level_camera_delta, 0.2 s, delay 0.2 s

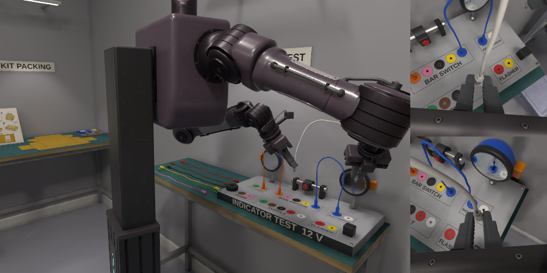R 488 299 865, 13 79 60, 97 1 -23, 12. L 304 289 944, 61 79 6, 11 -1 -99, 12. Base. Camera 1316, 0 21 98, 100 -1 0

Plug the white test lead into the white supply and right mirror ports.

R515575528500497500488 L508576488499501500488 B500500500
